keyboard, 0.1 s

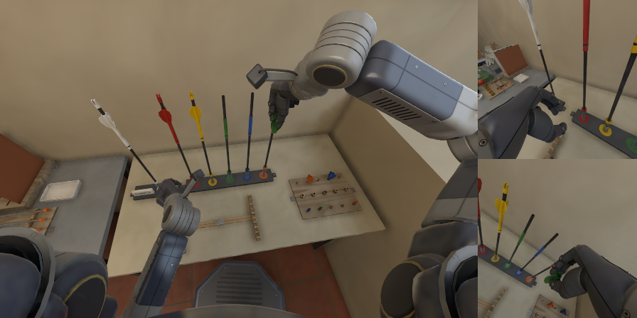R 99 315 360, 0 100 0, -16 0 99, 4, tips 15 34 124, 23 54 125, 6 53 126, -10 43 56, -22 42 51. L -201 573 288, 12 89 45, 88 11 -46, 22, tips 16 -28 125, 24 -66 125, 7 -65 126, -10 -40 66, -21 -39 60. Base. Camera 791, 0 81 59, 100 0 0

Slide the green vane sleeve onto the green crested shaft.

R> a14 r19 s1 x4
